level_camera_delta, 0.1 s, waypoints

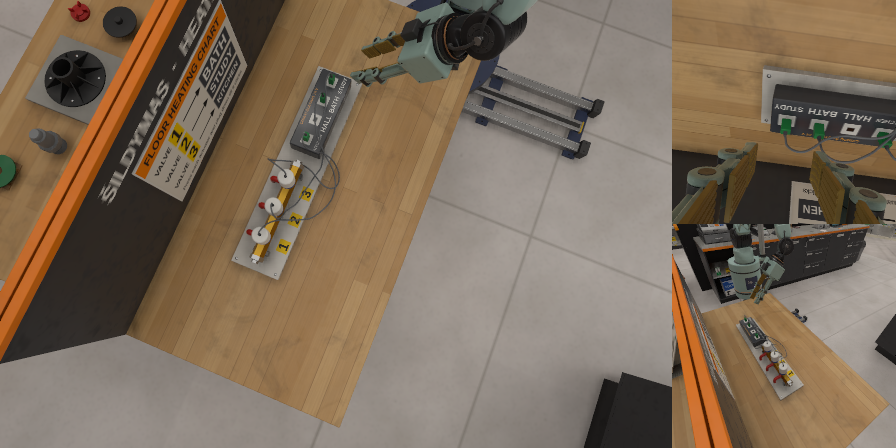R 75 903 530, -59 76 25, -38 0 -92, 60. Camera 1119, 0 99 15, 100 0 0

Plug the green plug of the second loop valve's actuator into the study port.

done
